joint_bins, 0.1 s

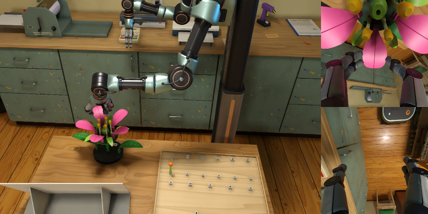R joints 13 16 93 16 -106 -89, 481 -330 243, 0 0 -100, 0 100 0, 126, tips 0 -75 146, 12 74 147, -12 74 147. L joints 14 24 76 46 -81 -159, 538 322 206, 21 -37 -90, 88 48 1, 51, tips 0 34 146, 12 -34 146, -12 -33 146. Torso joints 945. Base. Camera 189 1410 1111, 5 -78 -62, -100 -6 0

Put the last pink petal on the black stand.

128 128 128 128 128 128 255 128 128 128 128 128 128 128 128 128 128 128 128 128 128 128 73 128 130 128 128 126 129 128 127 128 128 128 128 128
